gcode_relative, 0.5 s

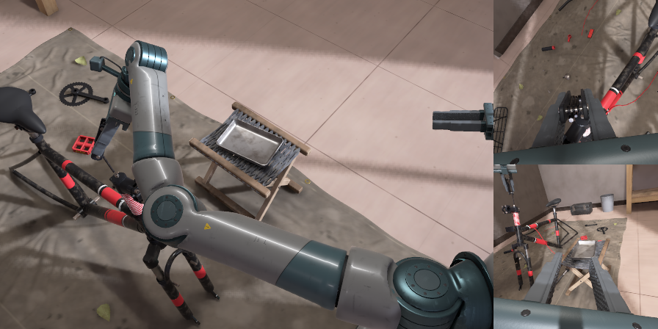R 649 -87 587, 33 91 -26, 85 -41 -33, 45. L 564 799 702, -14 55 -82, 98 -4 -20, 28. Camera -166 537 1596, 58 -7 -81, -11 -99 1

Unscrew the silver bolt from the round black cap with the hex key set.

T1 G91 G1 X-0.1 Y0.1 Z0.0
T2 G91 G1 X-5.3 Y5.6 Z3.2 A-3.5 B-9.2 C-29.6 S0.0
